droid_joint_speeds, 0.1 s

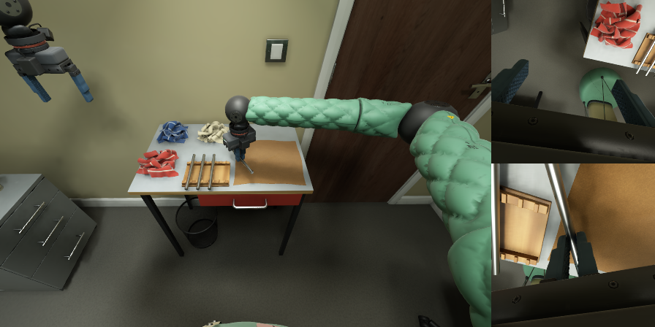R joints 80 28 -92 105 79 -86 47, 705 25 867, 0 0 -100, 52 -85 0, 11. L joints 114 75 -102 110 99 -98 35, 667 504 1138, 0 0 -100, 0 -100 0, 110. Torso joints 659. Base. Head 0 46. Camera 143 5 1419, 69 0 -72, 0 -100 0

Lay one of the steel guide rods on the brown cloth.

[0.02, 0.11, -0.01, -0.03, 0.03, 0.03, -0.71, 1.00, 0.00, 0.00, 0.00, 0.00, 0.00, 0.00, 0.00, 0.00, 0.000, 0.000, 0.000, 0.00, 0.00, 0.00]
